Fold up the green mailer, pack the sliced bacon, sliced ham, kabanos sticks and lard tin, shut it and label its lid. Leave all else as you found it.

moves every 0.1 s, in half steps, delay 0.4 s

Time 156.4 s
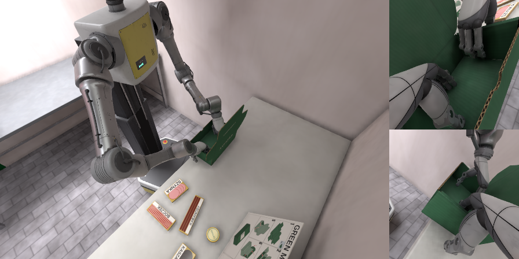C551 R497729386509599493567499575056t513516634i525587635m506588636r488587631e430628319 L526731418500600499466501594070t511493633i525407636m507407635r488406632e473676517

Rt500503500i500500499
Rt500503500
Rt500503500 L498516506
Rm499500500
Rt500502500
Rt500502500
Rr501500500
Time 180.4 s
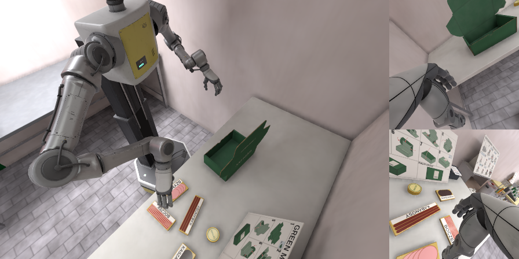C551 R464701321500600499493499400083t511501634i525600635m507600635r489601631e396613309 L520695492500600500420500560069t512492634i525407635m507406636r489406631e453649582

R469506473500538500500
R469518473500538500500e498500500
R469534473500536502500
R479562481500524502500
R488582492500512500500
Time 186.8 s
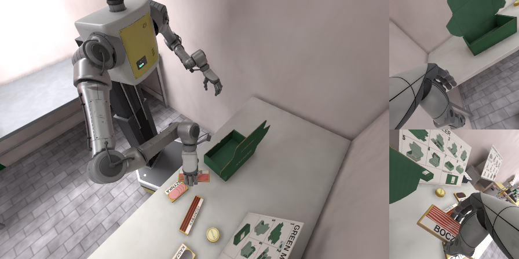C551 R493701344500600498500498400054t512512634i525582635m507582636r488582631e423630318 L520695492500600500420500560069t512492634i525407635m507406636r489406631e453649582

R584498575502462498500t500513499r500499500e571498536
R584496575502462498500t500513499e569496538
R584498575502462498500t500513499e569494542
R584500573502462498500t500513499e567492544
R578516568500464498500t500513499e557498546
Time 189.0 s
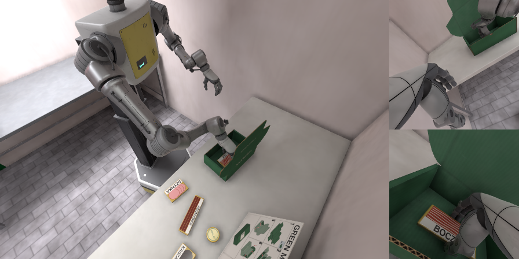C551 R541731386501600499568498426054t512512634i525582636m507582636r489582631e463643352 L520695492500600500420500560069t512492634i525407635m507406636r489406631e453649582

Rt500497500i500503500m500504500r500503500
Rt499493500i500509500m500510500r500509500
Rt499492500i500509500m500513500r500510500
Rm500512499
Rt499496500
Rt500501500m500502500
hold
Rt500507500i499497500m500498500
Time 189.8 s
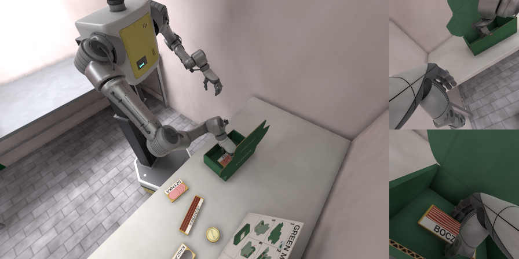C551 R541731386501600499567499426070t511505634i525591636m507592635r489592631e463643352 L520695492500600500420500560069t512492634i525407635m507406636r489406631e453649582

Rt500511500i499495500m500497500
R498494498t501513500i499494500m500496500
R498468498t500512500i500496500m500495500
R498436498t499497500i501505500m500498500
R498432500t499493500e509468474
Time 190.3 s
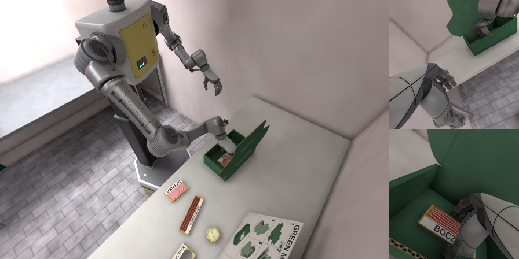C551 R541731386501600499567499426073t511505634i525592635m507597635r489594631e463643352 L520695492500600500420500560069t512492634i525407635m507406636r489406631e453649582

R498460500
Ri500502500
hold
R498494500
R498474498
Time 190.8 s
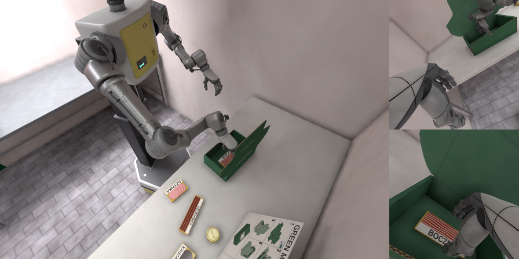C551 R541720386502600499567498426067t512510634i525593636m507593635r489594631e463639347 L520695492500600500420500560069t512492634i525407635m507406636r489406631e453649582

R498452496 L496498498
R494434494e505470476
R484428492t500498500i500502500m500503500r499502500e501466468
R459442475t499494500i500506500m500506500r499506500e479470453 L498498498
R433464458500502502500t499491500i500509500m500509500r500509500e454480443
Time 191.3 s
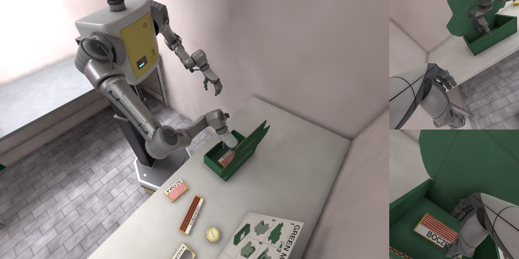C551 R541716386501600499567498426069t512508634i525594636m507593635r489594631e464637346 L520695492500600500420500560069t512492634i525407635m507406636r489406631e453649582

R414482445t498490500i500510500m500510500r500510500e436484438
R408492441500502500500t499492500i500508500m500509500r500508500e428486438
R406498441500502500500e422486440
R406500441e420482444
R408498441500502502500t500499500e418476447
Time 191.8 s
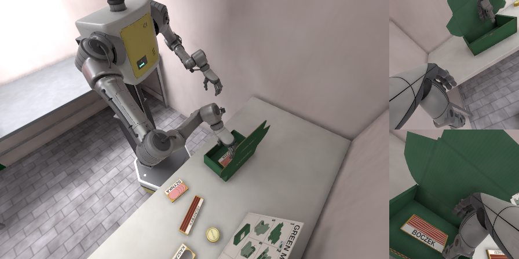C551 R532703380501600499567498426084t510501634i525601636m507601635r489602631e459630336 L520695492500600500420500560069t512492634i525407635m507406636r489406631e453649581

R408498441e417472451
R408498441e415470455
R408498443500502500500e413466459
R408498443e413462465
R408498443500502502500e413456467
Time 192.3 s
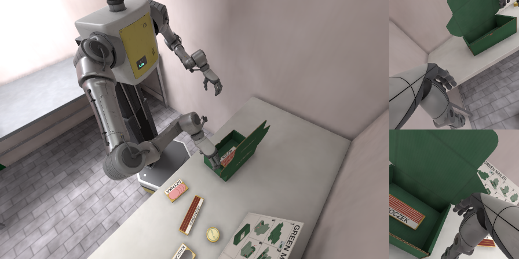C551 R508702365501600499566498425097t509495634i525608636m507608635r488608631e438626321 L519695492500600500420500560069t512492634i525407635m507406636r489406631e453649581

R408498443e417452473
R410502443500502500500e417450477
R414516447500502500500
R425538454
R455568473500502500500
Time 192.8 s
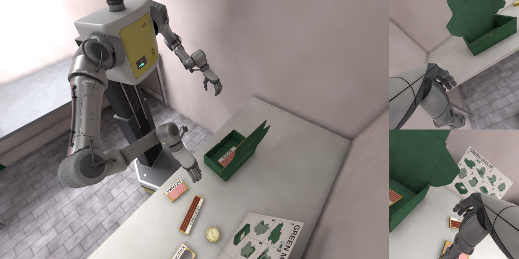C551 R484702349501600499565499424097t509494634i525608636m507608635r488608631e415616310 L519695491500600500420500560069t512492634i525407635m507406636r489406631e453649581

R480582489
R496556500e510534510
R500518502500500500500
R500500502
hold
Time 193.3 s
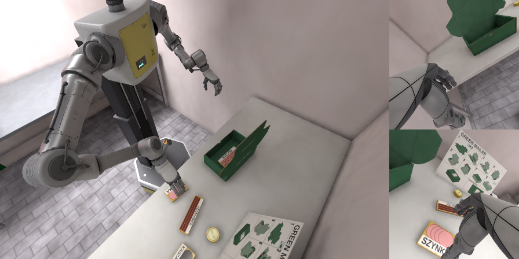C551 R467712339501600499564499423097t509494634i525608636m507608635r488608631e398610308 L519695491500600500420500560069t512492634i525407635m507406636r489406631e453649581

hold
R498502500
R498522496500498500500
R496542494500496500500
R496554496500496500500
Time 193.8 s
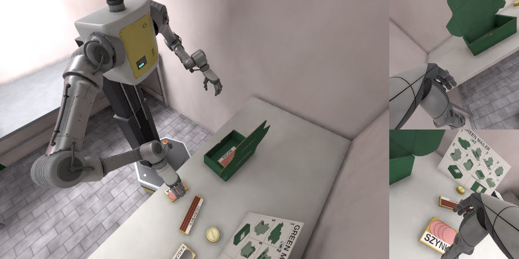C551 R467717339501600499564499423097t509494634i525608636m507608635r488608631e399614309 L519695491500600500420500560069t512492634i525407635m507406636r489406631e453649581

R498552500
R498542500
R498530502e510518508
R498516502
hold
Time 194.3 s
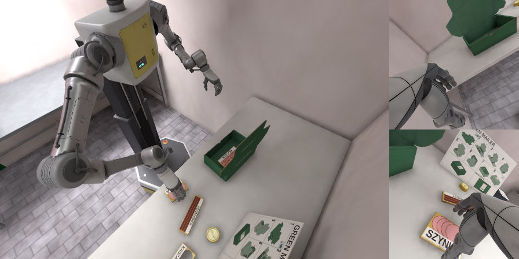C551 R466726337501600499565499424097t509494634i525608636m507608635r488608631e399619311 L519695491500600500420500560069t512492634i525407635m507406636r489406631e453649581

hold
Ri500499500m500498500r500498500
Rt501504500i500496500m500494500r500494500
Rt501507500i500492500m500491500r500491500
Rt502510500i500490500m500489501r500490500
Rt502510500i500490500m500489501r500490500
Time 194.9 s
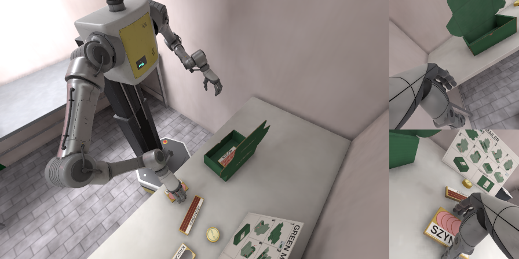C551 R466732337501600499565499424097t509494634i525608636m507608635r488608631e401623313 L519695491500600500420500560069t512492634i525407635m507406636r489406631e453649581

Rt502510500i500490500m500488500r500489500
Rt502510500i500490500m500488500r500490500
Rt500501500i500501500m500501500r500499500
Rt500507501i500501500m500502500r500499500
Rt501513500i499499499m500501499
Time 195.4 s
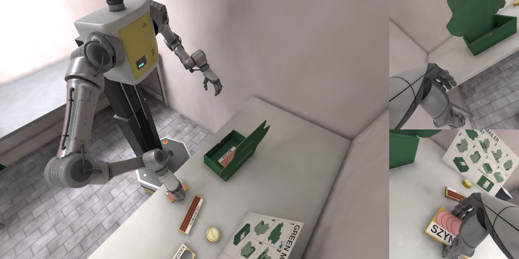C551 R466732337501600499565499424074t511505634i525595636m507595636r489594631e401623313 L519695491500600500420500560069t512492634i525407635m507406636r489406631e453649581

Rt501514500i499496500r500499500
Rt501513500i500494500m500497500
Rt500513500i500493500m500495500
Rt500512500
Rt500512500
R498496500t500513500m500496500
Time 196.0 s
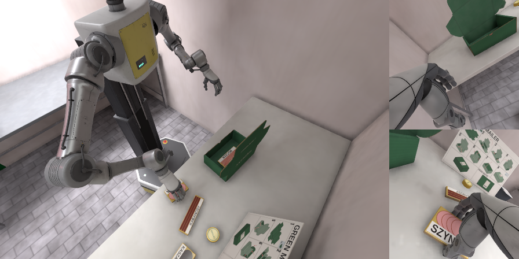C551 R466732338501600499565499424071t511506634i525594635m507594635r488593631e401623313 L519695491500600500420500560069t512492634i525407635m507406636r489406631e453649581

R498474500t500513500
R500446502t500513500
R500418502t500513499e491446478
R502400504t500513499e491434476
R512392510t500513500e499434478
R529400521t500512500
R557430538t500513500
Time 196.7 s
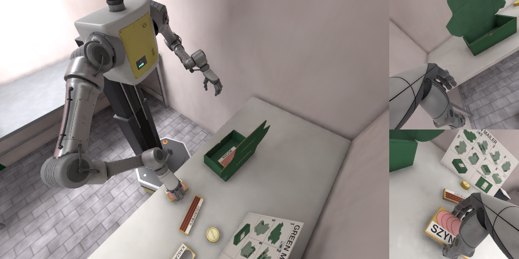C551 R466726337501600499565499424071t511506634i525593635m507593636r488593631e399620312 L519695491500600500420500560069t512492634i525407635m507406636r489406631e453649581

R580462554500498500500t500513500
R594484563t500513500e592546517
R596494565t500513500e601548525
R594498565t500513500e601546531
R592498565t500513500
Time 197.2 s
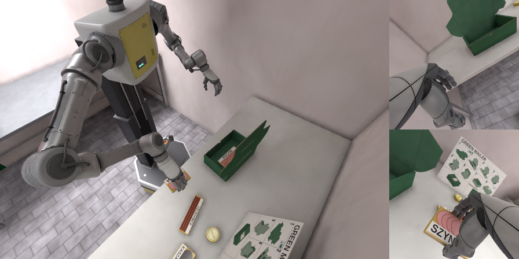C551 R472703341501600499565499424071t511506634i525593635m507593636r488593631e401608307 L519695491500600500420500560069t512492634i525407635m507406636r489406631e453649581

R592496565t500513500
R594496563500498500500t500513500e595534547
R594498563t500513500e597526551
R594498563t500513500e592522555
R592498565t500513500e588520561
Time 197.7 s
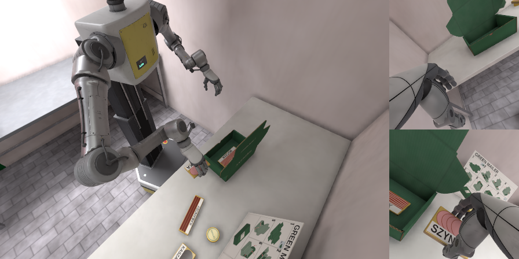C551 R497701357501600499566499425071t511506634i525593635m507593636r488593631e426620314 L520695491500600500420500560069t512492634i525407635m507406636r489406631e453649581

R592498563t500513500e584516565
R590506561t500513500e578516568
R582520557t500513500e568520570
R557556540t500513500e542532563
R527586519t500513500e514542552
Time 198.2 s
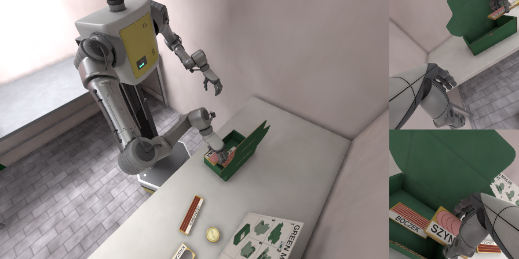C551 R522701374500600499567500425071t511506634i525593635m507593636r488593631e450627328 L520695491500600500420500560069t512492634i525407635m507406636r489406631e453649581

R506598504t500513500e497546542
R498590498t500513500e493542536
R492568498t499513500e491532526
R494542498t499513500e494520516
R494520496t499513499
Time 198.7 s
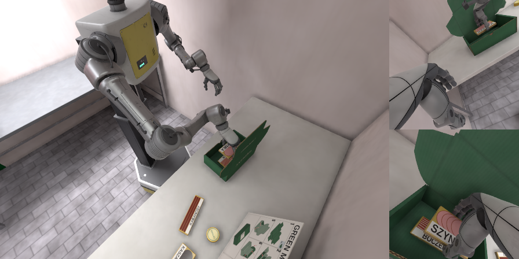C551 R541712386499600499566500425071t511506634i525593635m507593636r488593631e464634344 L520695492500600500420500560069t512492634i525407635m507406636r489406631e453649581

R496506498t499513499
Rt499513499
Rt499513500
Rt499513500
Rt499513500
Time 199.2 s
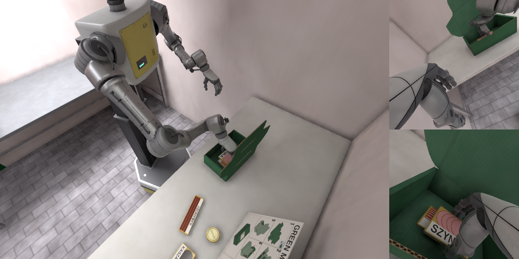C551 R541728386500600499567499425071t511506634i525593635m507593636r488593631e463641351 L520695492500600500420500560069t512492634i525407635m507406636r489406631e453649581

R496500498t499513500
R496500496t499513500
Rt499513500
Rt499513500
Rt499513500m499497499
Rt499513500
Rt500506500i500497500m500498500r500499500
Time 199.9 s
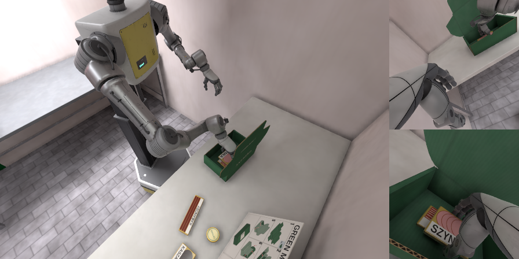C551 R541728386501600499567499425071t511506634i525593635m507593636r488593631e463641350 L520695492500600500420500560069t512492634i525407635m507406636r489406631e453649581

Rt500500499i500500501m501500501r500500501
Rt500499500i500501500r500501500
Rm500501500r500501500
Rt500500501i500501500m500501500r500501499
Rt500499500i500502500m500502500r500502500
Rt499496500i500505500m500505500r500505500
Ri500506500m500506500r500506500
Rt500498500r500505500
hold
Rt500501500
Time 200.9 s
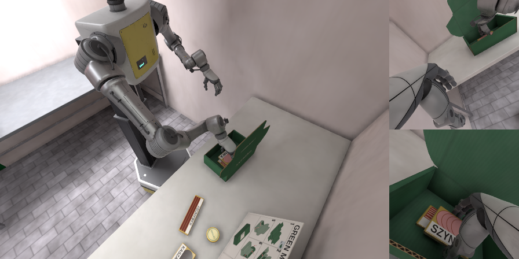C551 R540728386501600499567499425075t511504634i525595636m507595636r488595631e463641350 L520695492500600500420500560069t512492634i525407635m507406636r489406631e453649581

Rm499500499
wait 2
R498464500
R498430500
R498412498e509460466
R494414498500498500500t500502500m500498500r500498500e509458466
R482418485t501504500i500496500m500496500r500496500e497458458
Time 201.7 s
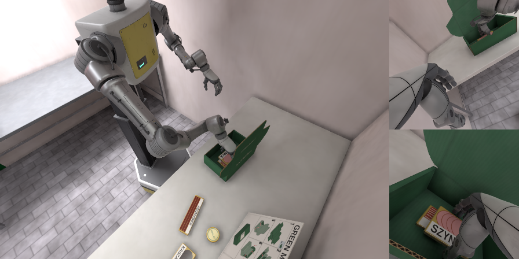C551 R541728386501600499567499425084t510501634i525601636m506601635r488601631e463641350 L520695492500600500420500560069t512492634i525407635m507406636r489406631e453649581

R465430469e480462449
R442456448500498502500t500501500i500501500m500499500e454470437
R420480432500496500500t500505500i500499500m500498500e432474428
R410496423500496500500t500501500m500499500e418476428
R410498423500496500500e416474433
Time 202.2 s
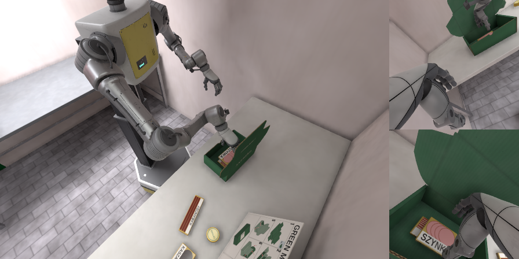C551 R539708385501600499567498426081t511503634i525600636m506599635r488599631e463633341 L520695492500600500420500560069t512492634i525407635m507406636r489406631e453649581

R412498423500496502500m500501500e414468437
R412498423500496502500e412464443
R414496425e409460449
R414496425500496500500e407456453
R414496423500496500500e407452459
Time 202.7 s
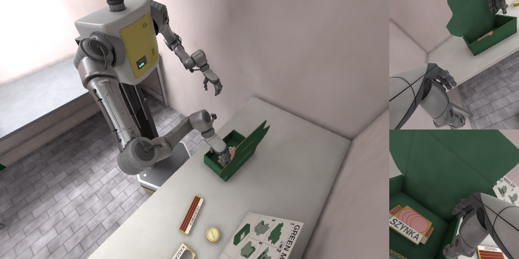C551 R521702368502600499569498428074t511506634i525597636m506596635r488597631e446625324 L519695491500600500420500560069t512492634i525407635m507406636r489406631e453649581

R418498420500494500500e409446465
R431496412500490500500e411436469
R443498404500484500500e421430476
R463498397500478500500
R483500391500474500500
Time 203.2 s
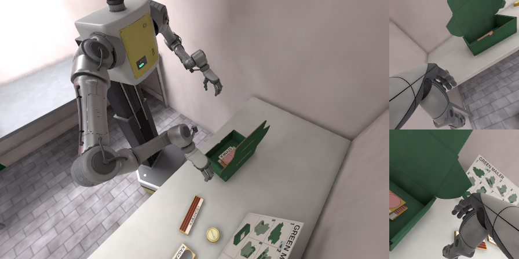C551 R498702348501600499572498431075t511506634i525597636m506597635r488597631e421614311 L519695491500600500420500560069t512492634i525407635m507406636r489406631e453649581

R497512392500472500500
R503532402500472500500
R502564438500480500500
R501586474e514566512
R500564496
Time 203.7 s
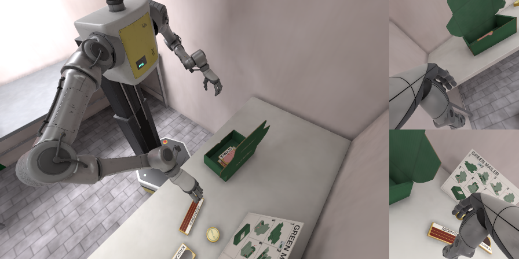C551 R486702323501600499582498443075t511506634i525597636m506597635r488597631e402598305 L519695491500600500420500560069t512492634i525407635m507406636r489406631e453649581

R500524502
R500500504
hold
hold
hold
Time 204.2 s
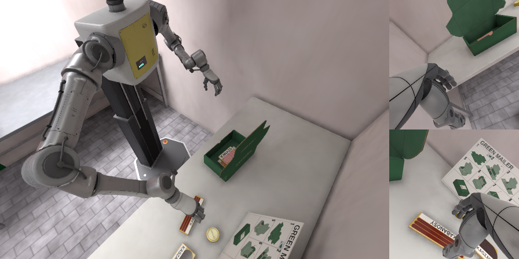C551 R486717308501600500589499455075t511506634i525597636m506597635r488597631e401605307 L519695491500600500420500560069t512492634i525407635m507406636r489406631e453649581

R502498502
R502498504
hold
hold
hold
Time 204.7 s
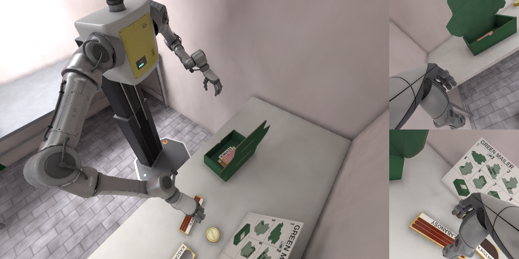C551 R487717308501600499589498455075t511506634i525597636m506597635r488597631e401606307 L519695491500600500420500560069t512492634i525407635m507406636r489406631e453649581

R496520500
R496544500
R496556500
R496552500
R498542502
R498530504
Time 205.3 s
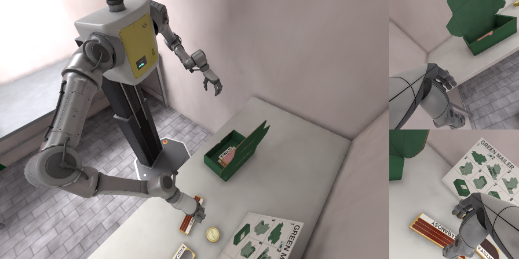C551 R487718309501600499589498455075t511506634i525597636m506597635r488597631e402608307 L519695491500600500420500560069t512492634i525407635m507406636r489406631e453649581

R500514502
hold
R498500500500500500500
Rt500502500m500498500r500498500
Rt501506500i500496499m500495500r500495500
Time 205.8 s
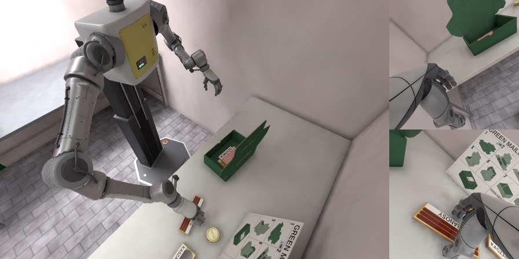C551 R486731308501600499589499455075t511506634i525597636m506597635r488597631e402619311 L519695491500600500420500560069t512492634i525407635m507406636r489406631e453649581

Rt501509500i500492499m500491500r500492500
Rt502512500i500490500m500489500r500490500
Rt502512500i500490500m500489500r500489500
Rt502512500i500490500m500489500r500489500
Rt502510500i500489500m500489500r500489500
Rt502510500i500494500m500502500r500495500
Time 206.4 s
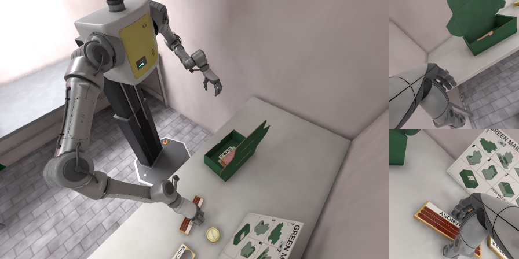C551 R486732309501600500589499455068t512508634i525593635m506592635r488593631e402619311 L519695491500600500420500560069t512492634i525407635m507406636r489406631e453649581

Rt500501500i500501500m501500500r500499500
R498500502t500505499i499500499m500499499r500499499
Rt501510498i499496499m500496499
Rt501512498i499494499
Rt501513499m500496500
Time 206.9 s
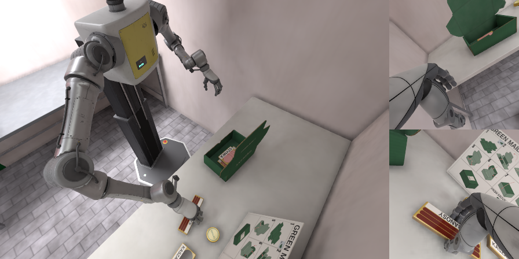C551 R486731308501600500589499455047t513516634i525579635m506579636r488579632e402619311 L519695491500600500420500560069t512492634i525407635m507406636r489406631e453649581

Rt501512499i500494500
Rt501512499
Rt500512499m500496499
Rt500512499
R498496502t500512499
R500476502t500512498e504476490
R500448500t500512498e503452482
R500418500t500512498e499428476
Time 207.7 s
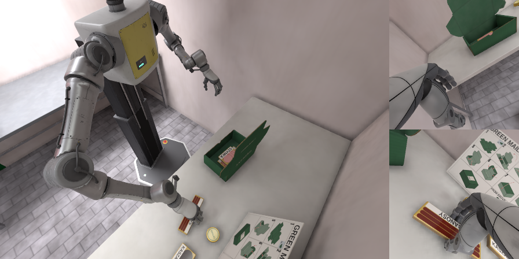C551 R486731309501600500589499455046t513517634i525579636m506579636r488579631e402619311 L519695491500600500420500560069t512492634i525407635m507406636r489406631e453649581

R498400504t500512499r500499500
R497392518500504500500t500512499
R497398534500510500500t500512499
R496428566500518500500t500512498
R497458594500524500500t500512498e520498499
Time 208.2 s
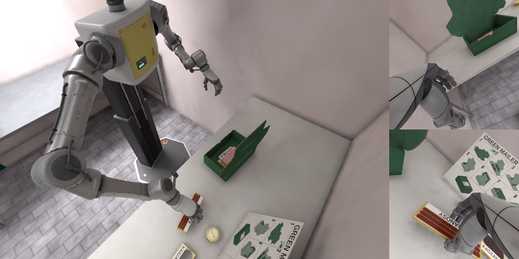C551 R487720308501600499589498455046t513517634i525579636m506579636r488579631e402611308 L519695491500600501420500560069t512492634i525407635m507406636r489406631e453649581

R505482610502528502500t500512498e538534505
R519494611500526502500t500512498e556554510
R535500607500520500500t500512498e572564516
R553500600500516500500t500512499e585566523
R569498590500510500500t500512499e593564531
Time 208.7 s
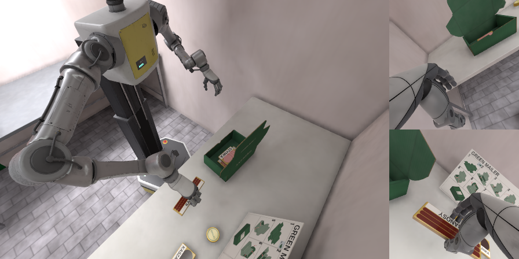C551 R486701323502600499582498443046t513518634i525579636m506580636r488580631e401597305 L519695491500600500420500560069t512492634i525407635m507406636r489406631e453649581

R577498584500506500500t500512499e595556535
R582498578500504500500t500512498e597548541
R584498577t500512498e597544547
R582498576500502500500t500512498e595538551
R582496574t500512498e592534557
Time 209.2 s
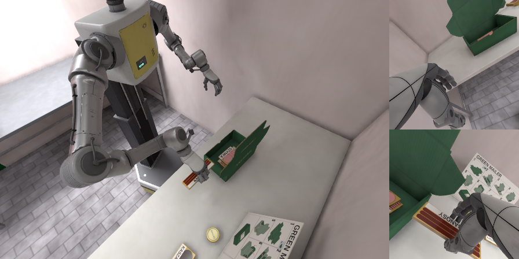C551 R499701348501600499572498431046t513518634i525579636m507580636r488580631e419613310 L519695491500600500420500560069t512492634i525407635m507406636r489406631e453649581

R584496575500504498500t500512498e588530561
R582498572t500512498e586526567
R580502572500502500500t500512499e582522570
R578510570500502500500t500512499e576522574
R558542554500502498500t500512499e552532570
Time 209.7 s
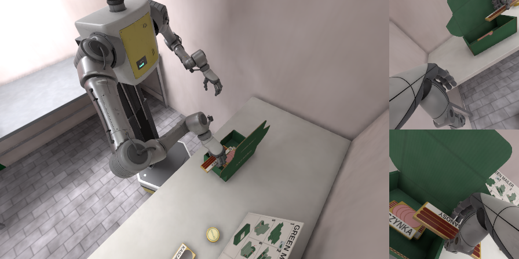C551 R521701368501600499570499429046t513518634i525580636m507580636r488580631e444623322 L519695491500600500420500560069t512492634i525407635m507406636r489406631e453649581

R535576533t500512498e526542559
R512590512t500512498e507546546
R500584500500500498500t500512498e497542536
R494562496t500512498e493530524
R494542498t500512498
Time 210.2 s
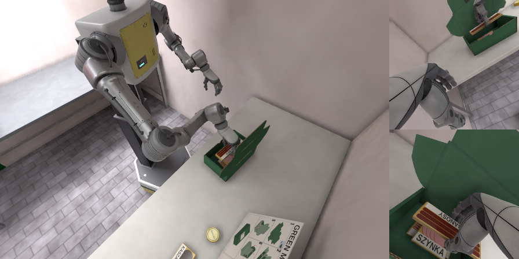C551 R540707385500600499568499427046t513518634i525579636m507580636r488580631e463630340 L520695492500600500420500560069t512492634i525407635m507406636r489406631e453649581

R496520498t500512498
R496506498t500512499
Rt499512499
Rt499512499
Rt500509499i500496499m500497499
